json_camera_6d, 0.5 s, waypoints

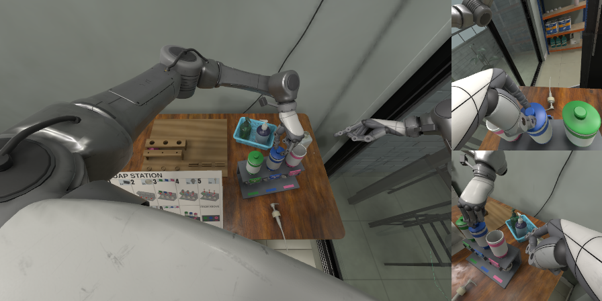R 451 -16 650, -48 70 53, -43 -71 56, 0, tips 27 85 103, 30 114 134, 5 43 70, -11 40 63. L 202 -4 682, -19 65 73, -59 -68 45, 6, tips 16 -36 134, 16 -67 136, 7 -49 67, -11 -47 60. Base. Head 22 58. Camera 846, 0 -53 -85
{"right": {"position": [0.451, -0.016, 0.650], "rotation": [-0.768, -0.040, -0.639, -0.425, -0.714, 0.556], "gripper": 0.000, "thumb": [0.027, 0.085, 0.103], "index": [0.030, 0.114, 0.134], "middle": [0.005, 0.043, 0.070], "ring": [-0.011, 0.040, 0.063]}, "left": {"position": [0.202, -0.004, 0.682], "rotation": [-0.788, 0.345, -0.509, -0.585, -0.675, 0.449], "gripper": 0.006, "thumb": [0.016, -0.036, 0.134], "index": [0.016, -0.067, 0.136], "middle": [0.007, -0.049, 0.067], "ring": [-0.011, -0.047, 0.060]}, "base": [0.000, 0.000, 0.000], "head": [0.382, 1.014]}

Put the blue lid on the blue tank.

{"right": {"position": [0.452, -0.016, 0.650], "rotation": [-0.768, -0.040, -0.639, -0.425, -0.714, 0.556], "gripper": 0.000, "thumb": [0.027, 0.086, 0.102], "index": [0.031, 0.118, 0.132], "middle": [0.006, 0.043, 0.070], "ring": [-0.011, 0.040, 0.064]}, "left": {"position": [0.202, -0.002, 0.684], "rotation": [-0.788, 0.346, -0.509, -0.586, -0.675, 0.448], "gripper": 0.000, "thumb": [0.021, -0.045, 0.131], "index": [0.018, -0.056, 0.133], "middle": [0.007, -0.049, 0.067], "ring": [-0.011, -0.047, 0.060]}, "base": [0.000, 0.000, 0.000], "head": [0.381, 1.014]}
